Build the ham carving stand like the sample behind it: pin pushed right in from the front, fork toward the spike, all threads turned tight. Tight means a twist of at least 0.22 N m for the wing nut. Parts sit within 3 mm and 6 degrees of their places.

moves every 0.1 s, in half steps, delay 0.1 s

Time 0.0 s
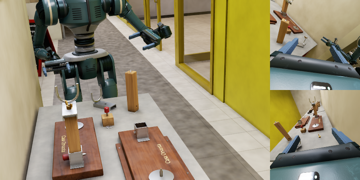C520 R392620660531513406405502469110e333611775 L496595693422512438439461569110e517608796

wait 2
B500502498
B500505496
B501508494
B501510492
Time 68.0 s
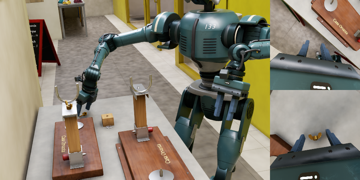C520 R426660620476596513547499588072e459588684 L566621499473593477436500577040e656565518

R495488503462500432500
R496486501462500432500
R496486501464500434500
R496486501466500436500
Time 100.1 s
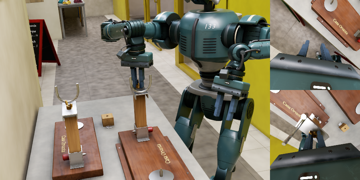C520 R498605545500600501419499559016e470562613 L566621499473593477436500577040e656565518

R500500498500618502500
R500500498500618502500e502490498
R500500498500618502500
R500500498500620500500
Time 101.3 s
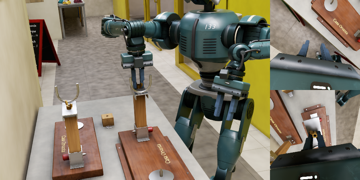C520 R498605544500600501600500498016e471557614 L566621499473593477436500577040e656565518

R498500502500616502500
R498500502500618502500
R498500502500620500500e502486502
R498500502500618500500
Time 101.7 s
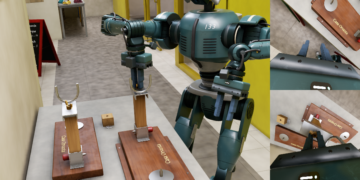C520 R497605544499600501565501424016e471555614 L566621499473593477436500577040e656565518

R500500502500618500500
R500500502500616502500e504484503
R500500502500618502500
R500500502500618500500
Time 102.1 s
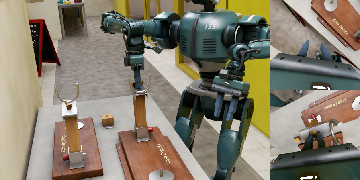C520 R497605545499600501487500401016e471552615 L566621499473593477436500577040e656565518

R502500500500614500500e504486503
R502500500500592500500
R500500500500562500500
R500500500500532500500
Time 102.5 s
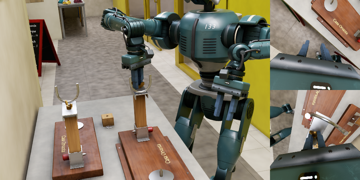C520 R497605545499600501425500434016e472550615 L566621499473593477436500577040e656565518

hold
hold
hold
R500500500500498500514
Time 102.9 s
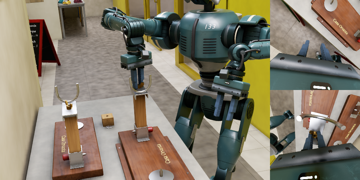C520 R497605545500600501419500441016e472550615 L566621499473593477436500577040e656565518

hold
R500500500500500500500
hold
R500500500500486500532
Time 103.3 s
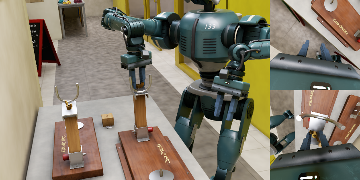C520 R497605545500600501419500441030e472550615 L566621499473593477436500577040e656565518

R500500500500462500500
R500500500500432500500e498504500
R498500500500406500500
R498500500500388500500
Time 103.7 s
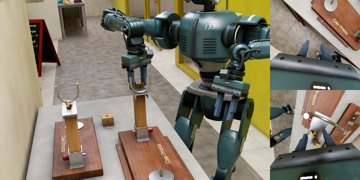C520 R497605545499600501453500412062e471551615 L566620499473593477436500577040e656565518

R498500498500384500500e498512498
R500498498500382498500
R500498498500382500500
R500500500500382500500
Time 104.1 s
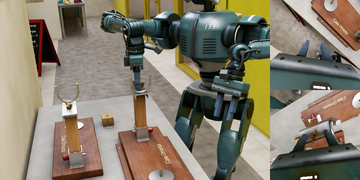C520 R497605544499600500534501406062e471554614 L566621499473593477436500577040e656565518

R500500500500382500500e498508498
R500500498500382500500
R500500498500382500500
R502500498500382500500e501510494
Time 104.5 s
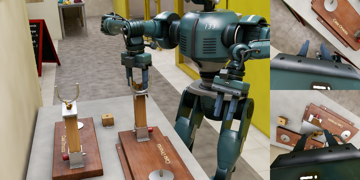C520 R497605544499600500589501454062e470557614 L566620499473593477436500577040e656565518

R500500498500384500500
R502500500500384500500
R502500500500382500500e501504496
R502500500500382500500
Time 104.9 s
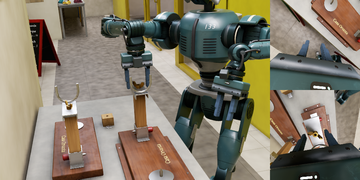C520 R498605544500600500594500535062e470559614 L566621499473593477436500577040e656565518

R502500500500382500500
R502502500500384500500
R500500500500382500500e500506498
R500500502500382500500
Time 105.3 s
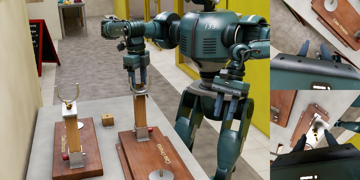C520 R498605544500600500526500597062e470561613 L566621499473593477436500577040e656565518

R502498502500382500500
R502500502500382500500e500502498
R500500502500384500500
R500500502500384500500
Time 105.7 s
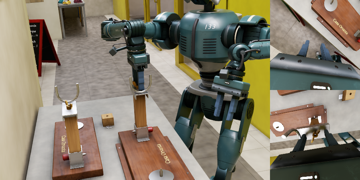C520 R498605545500600501454499589062e470562613 L566621499473593477436500577040e656566518

R498500502500384500500
R498500500500384500500e500502498
R498500500500382500500
R500500500500396500500
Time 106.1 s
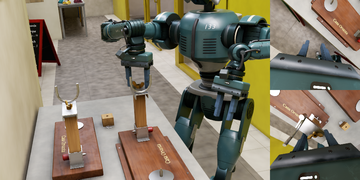C520 R498605545499600501403499525062e470563613 L566620499473593477436500577040e656565518

R500502502500424500500
R500500500500454500460
R500500500500480500460
R500500500500496500460
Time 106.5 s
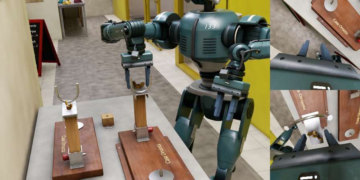C520 R498605545499600501403499477056e470564613 L566621499473593477436500577040e656565518

R500500500500500500460
R500500500500502500460
R500500500500500500467
hold
